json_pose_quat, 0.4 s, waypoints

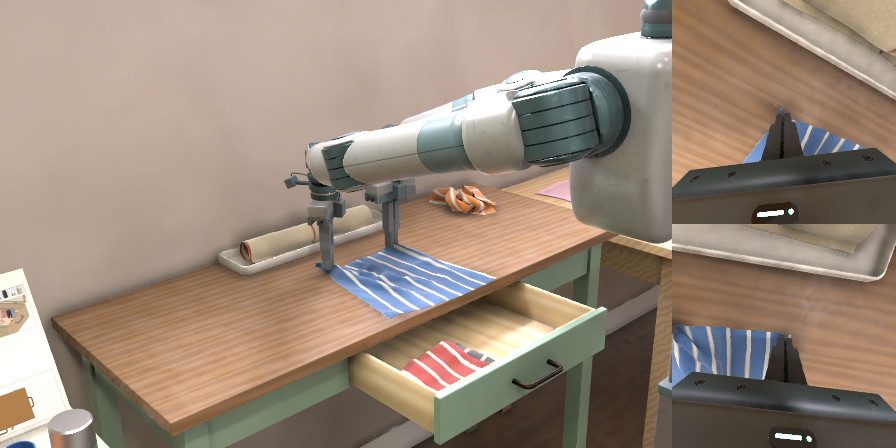R 775 -94 887, 0 0 -100, -1 -100 0, 3. L 777 111 888, 1 0 -100, 56 -83 1, 2. Base. Camera -589 1182 1622, 73 -59 -34, -64 -77 -4
{"right": {"position": [0.775, -0.094, 0.887], "rotation": [0.000, 1.000, -0.006, 0.000], "gripper": 0.003}, "left": {"position": [0.777, 0.111, 0.888], "rotation": [0.002, 0.956, 0.295, 0.002], "gripper": 0.002}, "base": [0.000, 0.000, 0.000]}

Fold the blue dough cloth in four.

{"right": {"position": [0.775, -0.094, 0.888], "rotation": [-0.001, 1.000, -0.006, 0.001], "gripper": 0.032}, "left": {"position": [0.777, 0.110, 0.889], "rotation": [0.000, 0.955, 0.297, 0.000], "gripper": 0.032}}
